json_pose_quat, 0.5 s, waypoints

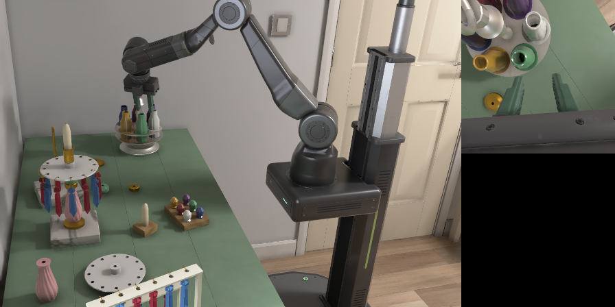R 542 -391 206, -13 -23 -96, -85 52 -1, 37. Base. Camera 785 1353 867, -28 -86 -43, -96 29 6
{"arm": {"position": [0.542, -0.391, 0.206], "rotation": [0.114, 0.485, -0.864, 0.067], "gripper": 0.037}, "base": [0.000, 0.000, 0.000]}

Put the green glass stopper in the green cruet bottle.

{"arm": {"position": [0.503, -0.196, 0.210], "rotation": [0.113, 0.497, -0.858, 0.067]}}
